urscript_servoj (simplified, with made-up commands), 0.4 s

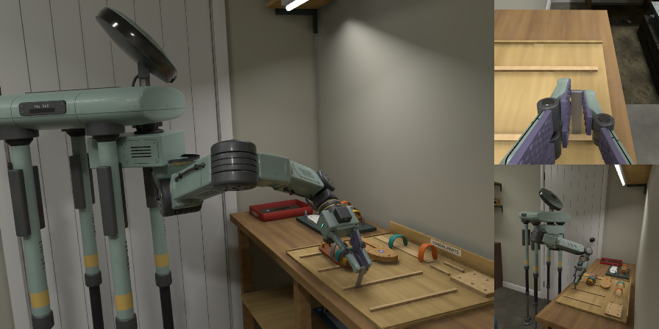R joints 58 110 -99 127 -119 106 -50, 696 -145 876, 35 -71 -61, -90 -44 0, 12. Torso joints 600. Base. Camera 590 -1090 1259, -15 98 -15, 99 14 -6
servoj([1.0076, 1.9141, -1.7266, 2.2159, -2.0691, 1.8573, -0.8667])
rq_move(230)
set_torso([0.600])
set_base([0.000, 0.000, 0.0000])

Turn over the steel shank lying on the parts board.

servoj([0.9815, 1.9117, -1.6765, 2.2451, -1.9926, 1.8905, -0.8271])
rq_move(236)
set_base([0.000, 0.000, 0.0004])
